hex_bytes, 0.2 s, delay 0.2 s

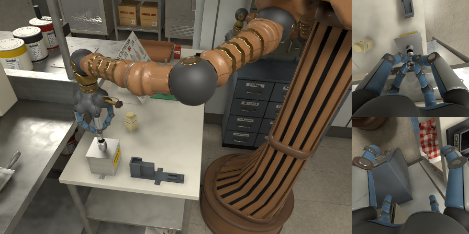R 409 827 1650, -8 100 5, -25 -7 97, 195, tips 0 -110 179, 109 0 179, 0 109 179, -109 0 179. L -276 688 727, 0 100 0, 43 0 -90, 18, tips 0 19 178, 18 0 179, 0 -19 178, -19 0 179. Base. Camera 926, 2 65 76, 100 -4 0

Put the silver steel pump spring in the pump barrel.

8008008008008008000008008008008008008008008008008008008008058028217F980F800FC2800800800800800800800800800800800800800800800
